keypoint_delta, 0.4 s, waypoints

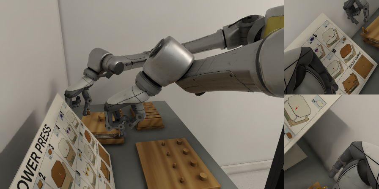R -242 314 655, 0 100 0, -84 0 -54, 11, tips 15 31 134, 17 70 135, 7 47 80, -11 43 71. L -46 261 429, 0 100 0, 99 0 -13, 0, tips 23 -48 87, 19 -51 134, 6 -47 81, -11 -44 72. Base. Camera 454, 1 33 94, 100 -2 0

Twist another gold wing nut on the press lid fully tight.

R500553501502501503495501497t499499500i500500500m500500500r500500500 L500500500t500501500i500499501m500500500r500500501 B500500500
